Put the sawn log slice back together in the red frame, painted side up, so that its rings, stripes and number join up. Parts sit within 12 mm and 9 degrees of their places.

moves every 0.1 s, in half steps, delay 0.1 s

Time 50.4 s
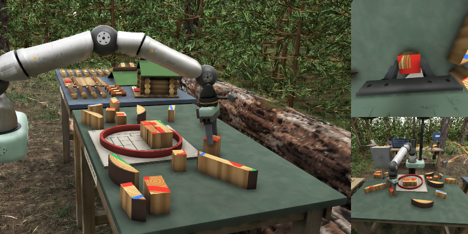C516 R537607561516598494466500406056e441524560

R454422518500488500500
R434424526500482500500
R421436532500478500500
R416462534499476502500
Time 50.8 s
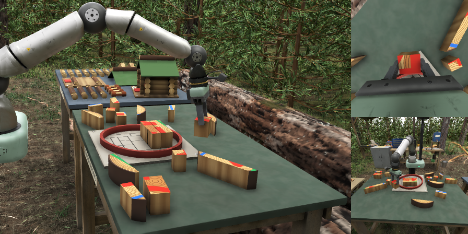C516 R524592566518598497479501402056e428504562

R417482532499476502500
R419496533499478502500
R418498535500478500500
R417500532500476500500
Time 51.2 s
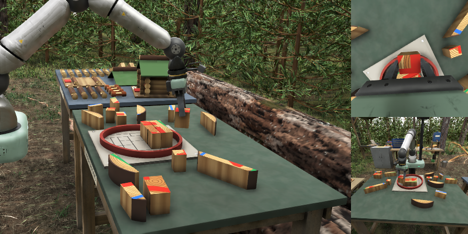C516 R505590574518598499496500400056e416490563

R417500532499476502500
R419500533499478502500
R418500535500478500500
R417498532500478500500
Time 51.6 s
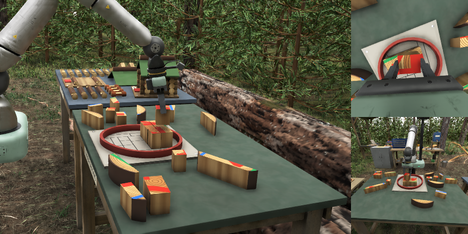C516 R487590581518598502514500401056e404481562

R417500532499476502500
R421506532499476502500
R426512529500480500500
R443510523502486501500
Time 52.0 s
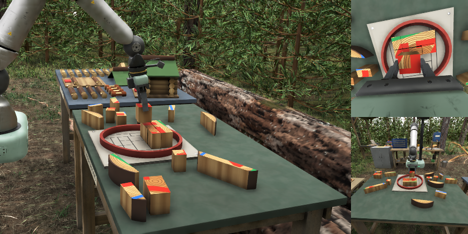C516 R470591588517598505531499405056e395475561

R463508515502490501500
R485504507
R495502502
hold
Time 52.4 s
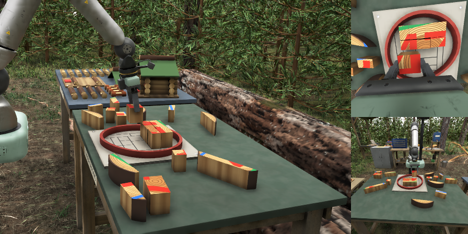C516 R465592590516598506535500406056e393474560

hold
hold
R500516500
R500536500497498501500
R502550501
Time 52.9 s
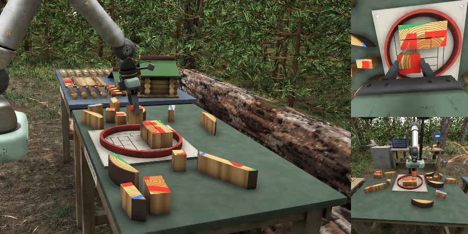C516 R465596590516599506535500406056e395476562

R504554501500500500500
R506550500
R506540502
R503528503
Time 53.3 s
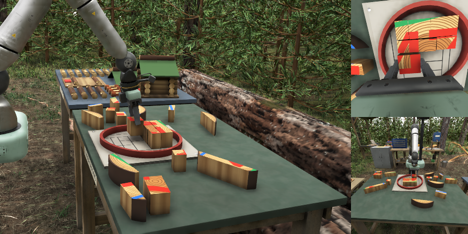C516 R466607590516599506535500406056e402481565

R504520501
R502512501
R500506500
hold
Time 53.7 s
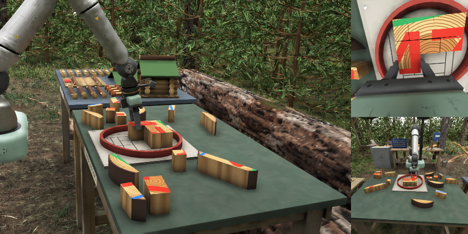C516 R466610590516599506535500406056e404482566

R500500500
hold
hold
R500500500500500500510
hold
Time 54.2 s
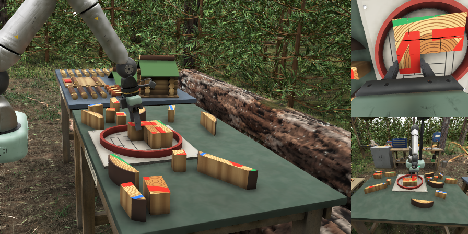C516 R466610590516599506535500406066e404482566

hold
hold
R500488500
R500466500
R501454498
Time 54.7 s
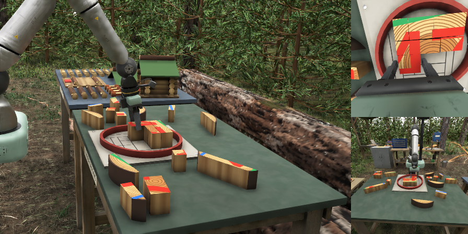C516 R466608590516599506535500406066e402481565

R505458493
R517472474499502502493
R534488444499504504500
R549500420498506506500
